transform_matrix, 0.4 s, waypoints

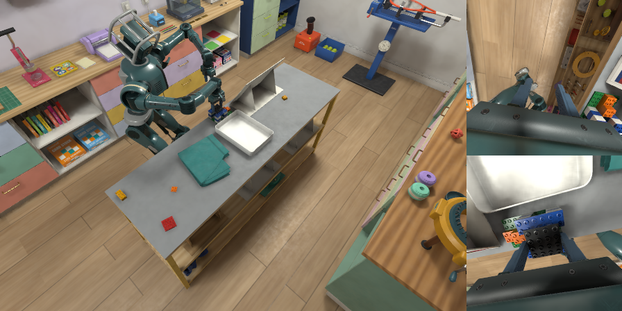R 476 -4 897, 0 1 -100, -63 -78 -1, 63. L 385 259 908, 0 -1 -100, 78 -63 0, 48. Base. Camera 677 -1327 2114, -4 60 -80, 100 7 1
right matrix: 0.779 -0.627 0.004 0.476 -0.627 -0.779 0.013 -0.004 -0.005 -0.013 -1.000 0.897; gripper: 0.063
left matrix: 0.627 0.779 -0.004 0.385 0.779 -0.627 -0.008 0.259 -0.009 0.001 -1.000 0.908; gripper: 0.048
base: 0.000 0.000 0.000

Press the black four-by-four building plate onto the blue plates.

right matrix: 0.778 -0.628 -0.002 0.477 -0.628 -0.778 0.015 -0.003 -0.011 -0.010 -1.000 0.889; gripper: 0.054
left matrix: 0.627 0.779 -0.006 0.385 0.779 -0.627 -0.005 0.259 -0.007 -0.002 -1.000 0.909
